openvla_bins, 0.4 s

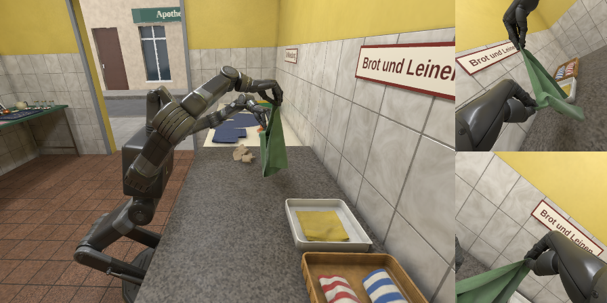R 196 -195 893, 59 70 39, 80 -58 -16, 0, tips 15 42 124, 22 50 126, 6 50 126, -13 47 121, -28 49 109. L 186 -111 1078, 30 95 -12, -40 24 89, 0, tips 12 -46 123, 22 -49 125, 6 -53 126, -13 -47 121, -28 -49 109. Base. Camera 604, -3 -91 -41

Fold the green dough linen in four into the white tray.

128 128 128 128 128 128 1 128 128 128 128 128 128 128 128 128 128 128 128 128 128 128 128 130 127 127 127 129 0 128 128 128 128 128 128 128 128 128 128 128 128 128 128 128 128 128 128
